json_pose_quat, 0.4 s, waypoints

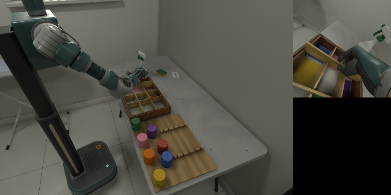R 541 64 100, 1 7 -100, 21 98 7, 0, tips 17 38 124, 29 52 124, 3 53 124, -10 42 56, -22 41 51. Base. Camera 47 -879 815, 41 66 -63, 85 -53 0
{"arm": {"position": [0.541, 0.064, 0.100], "rotation": [0.001, -0.104, -0.994, -0.036], "gripper": 0.000, "thumb": [0.017, 0.038, 0.124], "index": [0.029, 0.052, 0.124], "middle": [0.003, 0.053, 0.124], "ring": [-0.010, 0.042, 0.056], "little": [-0.022, 0.041, 0.051]}, "base": [0.000, 0.000, 0.000]}

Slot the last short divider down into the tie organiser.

{"arm": {"position": [0.535, 0.064, 0.089], "rotation": [0.000, -0.102, -0.994, -0.035], "thumb": [0.019, 0.070, 0.108], "index": [0.019, 0.036, 0.116], "middle": [0.005, 0.040, 0.117], "ring": [-0.010, 0.043, 0.056]}}
